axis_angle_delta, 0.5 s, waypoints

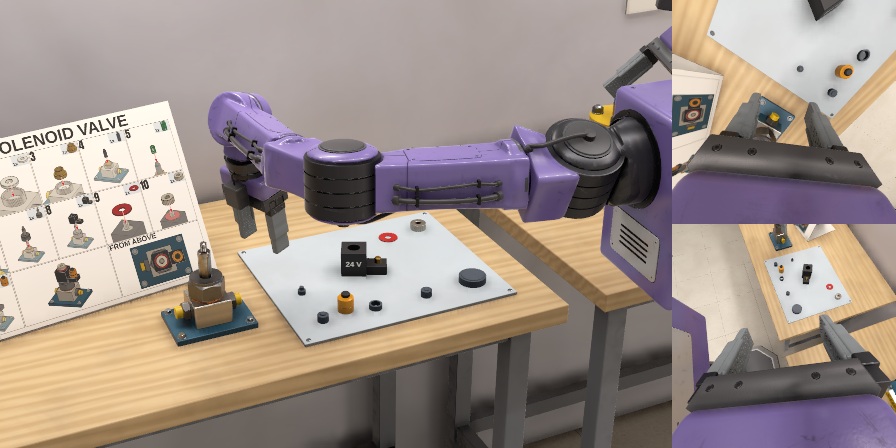R 305 28 1173, 19 72 -67, 98 -13 14, 94. L 469 550 964, 9 -15 -99, -88 -47 -1, 63. Base. Camera -1035 912 1782, 85 -27 -46, -31 -95 -2

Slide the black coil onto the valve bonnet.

right position: 0.0 0.0 0.0
left position: 3.6 -14.2 -1.8; rotation: -0.27 -0.29 0.92 41.5
base: 0.0 0.0 0.0
